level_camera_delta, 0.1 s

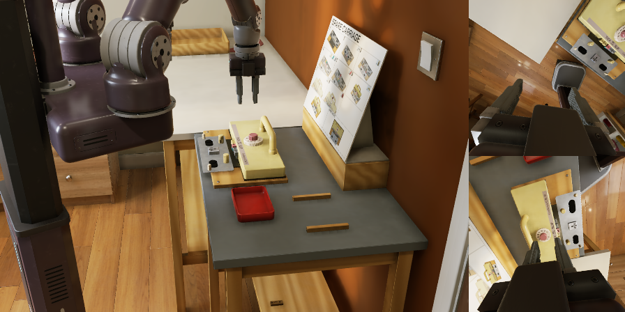R 30 487 1340, 1 100 1, -100 1 -6, 32. L -233 408 1528, 0 100 0, 52 0 -85, 94. Base. Camera 688, -1 45 90, 100 1 0

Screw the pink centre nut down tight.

R499496496499500500500 L500500500 B500500500
